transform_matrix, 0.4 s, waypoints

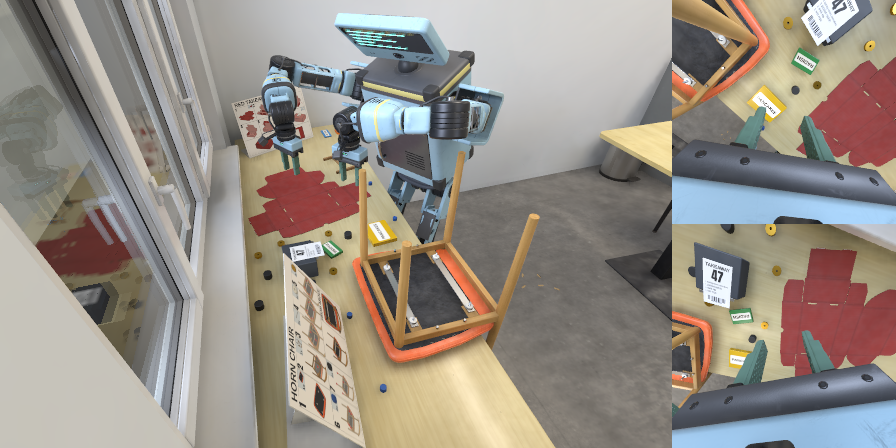R 501 -168 302, 0 0 -100, -1 -100 0, 50. L 413 44 300, 0 1 -100, 13 -99 -1, 50. Base. Camera 1149 792 945, -52 -59 -62, -72 69 -6
right matrix: 1.000 -0.010 -0.003 0.501 -0.010 -1.000 0.004 -0.168 -0.003 -0.004 -1.000 0.302; gripper: 0.050
left matrix: 0.991 0.130 -0.004 0.413 0.130 -0.991 0.008 0.044 -0.003 -0.008 -1.000 0.300; gripper: 0.050
base: 0.000 0.000 0.000

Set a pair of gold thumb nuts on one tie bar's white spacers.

right matrix: 1.000 -0.011 -0.003 0.581 -0.011 -1.000 0.004 -0.170 -0.003 -0.004 -1.000 0.175
left matrix: 0.976 0.217 0.000 0.431 0.217 -0.976 -0.002 -0.042 0.000 0.002 -1.000 0.174
